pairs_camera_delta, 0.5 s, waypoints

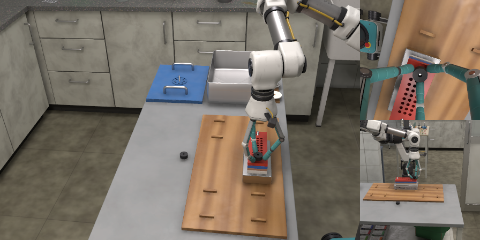R 229 104 1239, 5 83 56, -94 -15 31, 27, tips 0 -19 199, 16 11 200, -18 11 200. Camera 889, -4 -83 -56

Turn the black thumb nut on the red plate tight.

position x=+0 y=-2 z=+0 rotation rx=-3.9 ry=-66.3 rz=-44.5 grip=+5 thumb thumb_x=+0 thumb_y=-3 thumb_z=+0 index index_x=+3 index_y=+1 index_z=+0 middle middle_x=-1 middle_y=+0 middle_z=+0
